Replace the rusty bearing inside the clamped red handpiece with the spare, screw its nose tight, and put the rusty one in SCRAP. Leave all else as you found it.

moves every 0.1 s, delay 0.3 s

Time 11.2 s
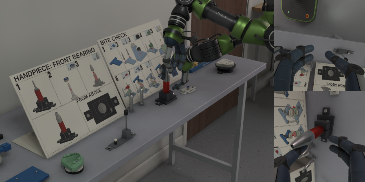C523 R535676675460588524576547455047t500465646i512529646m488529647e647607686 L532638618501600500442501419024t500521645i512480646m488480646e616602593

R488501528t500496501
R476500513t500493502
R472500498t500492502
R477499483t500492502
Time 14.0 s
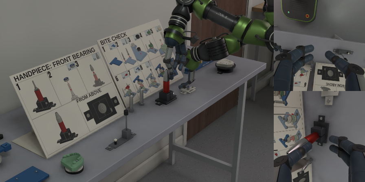C523 R540676681460588524576547455034t500478644i512529646m488529646e652607689 L533638618500600500441500419024t500521645i512480646m488480646e616602593

Rt500494501
Rt500499500
Rt500502499
hold
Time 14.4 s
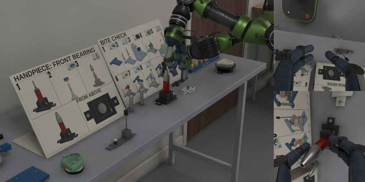C523 R531676684460588524576547454044t500468646i512529646m488529646e644606687 L532638619500600500441500419024t500521645i512480646m488480646e616602594

Rt500502500
hold
hold
hold
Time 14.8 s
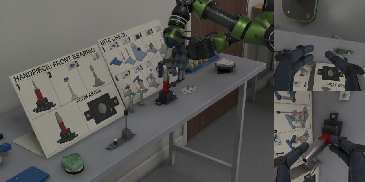C523 R530676683460588524575547454043t500469645i512529646m488529646e643606686 L532638618500600500442500419024t500521645i512480646m488480646e616602593

R500500499
hold
hold
R501499500
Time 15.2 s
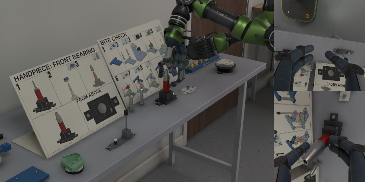C523 R530676683460588524575547454042t500470646i512529646m488529646e643606686 L532638618500600500442500419024t500521645i512480646m488480646e616602593

hold
hold
R503499489
R507499479
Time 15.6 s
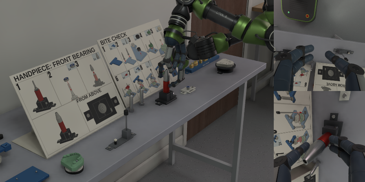C523 R530676683460588524575547454042t500470646i512529646m488529646e643606686 L532638619500600500442500419024t500521645i512480646m488480646e616602593

R515499474
R521499478
R526499490
R529499503t500504499
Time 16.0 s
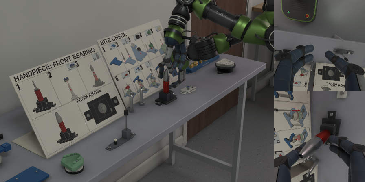C523 R531676678460588524575547454043t500469646i512529646m488529646e643606685 L532638619500600500442500419024t500521645i512480646m488480646e616602593

R525499517t500506499
R518501528501502500500
R505502534t500501499
R488502529
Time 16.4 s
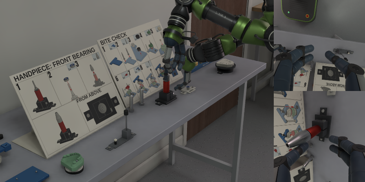C523 R537675674459588523576547456041t500471645i512529646m488529646e649607687 L532638618501600500442501419024t500521645i512480646m488480646e616602593

R476501515t500492502
R471501499t500489502
R476499484t500489502
R485498473
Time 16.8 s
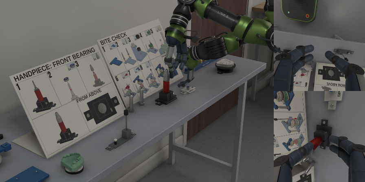C523 R538676684460588525575547454035t500477643i512529646m488529646e650607688 L533637619500600500441500419024t500521645i512480646m488480646e617602593

R502498472t500498501
R516498478
R525499492t500503500
R527500505
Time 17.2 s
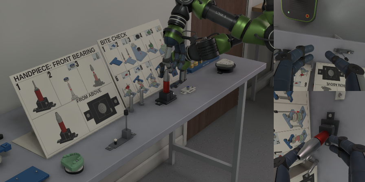C523 R531676678460588525575547454046t500465646i512529646m488529646e643606685 L532638618501600500442500419024t500521645i512480646m488480646e616602593

R522500518t500506499
R516502529t500505499
R505503535
R491504533
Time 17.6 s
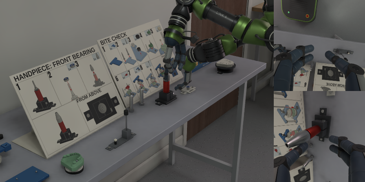C523 R537675674459588523576547456043t500469646i512529646m488529646e648607687 L532638618500600500442501419024t500521645i512480646m488480646e616602593

R473500517t500492502
R465499504498503499500t500491502
R470496497492513495500t500493502
R481493497485525489500
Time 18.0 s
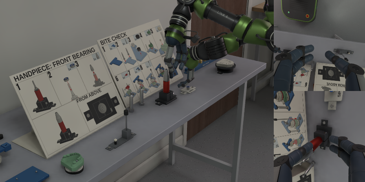C523 R538676684460588525575547454038t500474644i512529646m488529646e650607688 L533637619500600500441500419024t500521645i512480646m488480646e617602593

R491490499477537483500t500501500
R497490502473544479500t500502499
R499490503472543478500t500507498i500496499m500496499
R499491503475539480500t500504500i500497500m500497500
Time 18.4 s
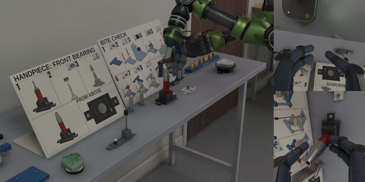C523 R529675683472594520567534435044t500468646i512529646m488529646e637604685 L532638618500600500442500419024t500521645i512480646m488480646e616602593

R499492501481529485500t500506498i500495499m500496499
R499494500487520490500t500515495i500488497m500488497
R501496500493511494500t500506501i500494501m500494501
Rt500507502i500491501m500491501
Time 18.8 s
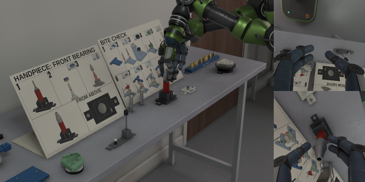C523 R529673684497600500536501407035t500474645i512526646m488526646e620598684 L532638619500600500441500419024t500521645i512480646m488480646e616602593

Rt500504499i500496499m500497499
Rt500518491i500487494m500487494
Rt500528483i500479489m500481490
R501499500500498500500t500526486i500479491
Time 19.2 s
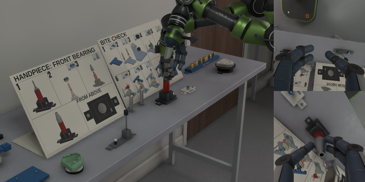C523 R529672684502600494527493404020t500481645i512519647m488517646e616596684 L532638618500600500442500419024t500521645i512480646m488480646e617602593

R501499499500486500500t500527486i500476490m500479491
R501499499500470500500m500479492
R501498499500451500500
R501497499500438500500
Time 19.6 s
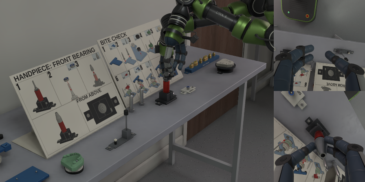C523 R529672684502600494530493405016t500484642i512518645m488516644e617597685 L532638619500600500441500419024t500521645i512480646m488480646e617602593

R501495499500436501500
R501494500500443502500
R501495501500461502500
R501496500500478502500
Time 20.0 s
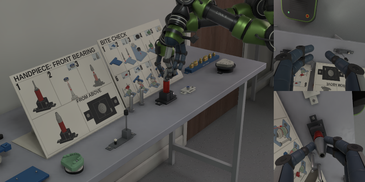C523 R529672683507600495576492435016t500484643i512517645m488516645e623600687 L532638619500600500441500419024t500521645i512480646m488480646e617602593

hold
hold
R501499501
hold
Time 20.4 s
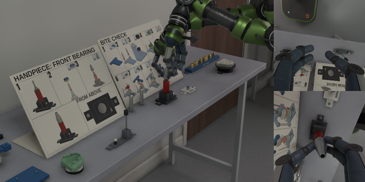C523 R529671683507600498593493464016t500484643i512518645m488516645e627601688 L532638618500600500442500419024t500521645i512480646m488480646e617602593

R501498501
R502493500
R502485500 L502499501
R503473501 L502500508500503500500
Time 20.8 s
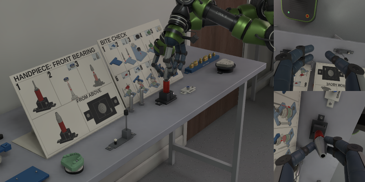C523 R529671683506600498593493465016t500484643i512518645m488516645e627602688 L532638618500600500442500419024t500521645i512480646m488480646e617602593

R505463503500501500500 L501501517500506500500
R513462511500504500500 L500503534501512499500
R522468520500507500500 L499505550501518499500
R535484532500512500500 L498510563501523498500
